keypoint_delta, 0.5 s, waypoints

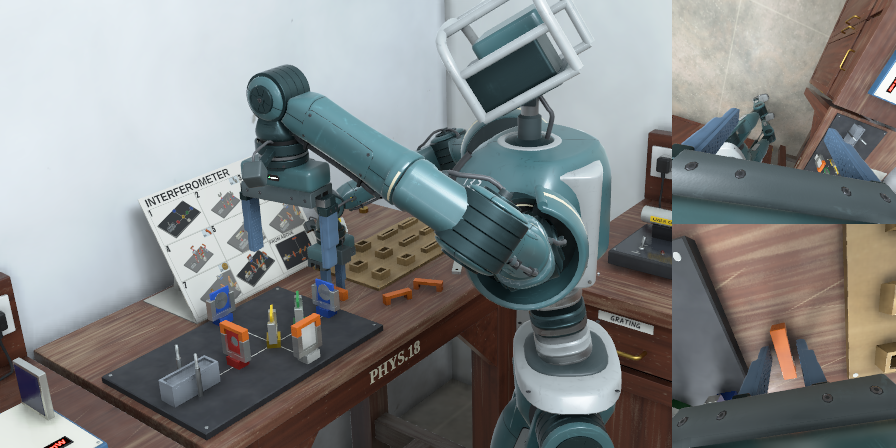R -66 955 1920, 0 100 0, 67 0 74, 33. L -90 495 1120, 0 100 -1, -82 0 57, 110. Base. Camera 1824, -2 38 92, 100 7 0

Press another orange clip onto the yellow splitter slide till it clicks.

R501500499520500525479499479 B500500500
